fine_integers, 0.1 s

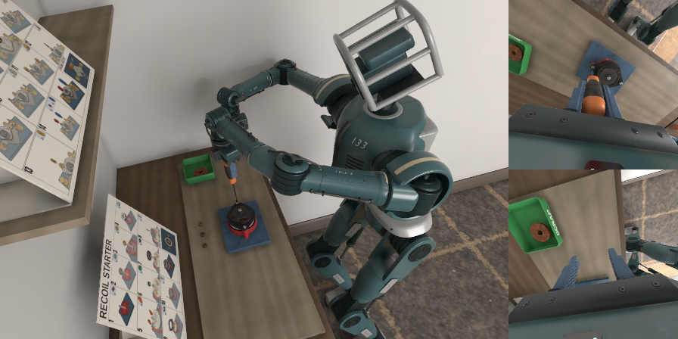R 405 -371 162, 1 0 -100, -100 -1 -1, 55. L 457 -148 231, -4 -1 -100, -29 96 0, 29. Base. Camera 523 754 1030, -12 -74 -67, -97 24 -10
40461,-37055,16177,-22269,22105,-101,5497,45699,-14765,23051,4484,-30674,98,2891,0,0,0

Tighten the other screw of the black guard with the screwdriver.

40327,-36906,16377,-22075,22298,-102,5497,45286,-14298,26651,8593,-29846,297,53,-1,1,1
